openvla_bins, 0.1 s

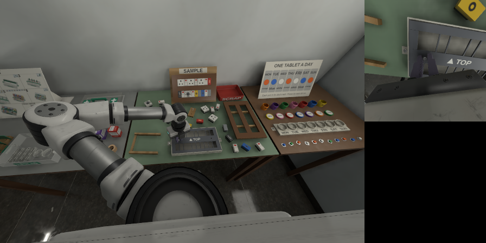R -19 100 687, -1 61 79, 90 -34 27, 14. Base. Head -4 53. Camera 649, 0 -61 -79

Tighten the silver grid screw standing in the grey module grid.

128 128 128 128 100 92 32 128 128 128 128 128
